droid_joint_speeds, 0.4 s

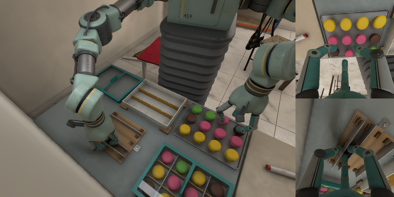R joints 81 17 -95 50 -120 93 17, 643 -169 34, 0 0 -100, -98 20 0, 17, tips 0 -17 147, 14 8 146, -14 9 146. L joints 87 49 -92 118 -127 105 -39, 436 223 119, 0 0 -100, 25 -97 0, 47, tips 0 32 147, 27 -16 147, -28 -16 147. Torso joints 464. Base. Camera 801 77 553, -60 -28 -75, -40 92 -2

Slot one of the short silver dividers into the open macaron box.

[0.00, -0.01, 0.00, -0.03, 0.01, 0.00, -0.02, 0.95, 0.000, 0.016, 0.001, -0.009, -0.005, 0.000, 0.009, -0.005, 0.000, 0.00, 0.00, 0.00, 0.00, 0.00, 0.00, 0.00, 0.67, 0.000, 0.000, 0.000, 0.000, 0.000, 0.000, 0.000, 0.000, 0.000, 0.000, 0.000, 0.000, 0.000]
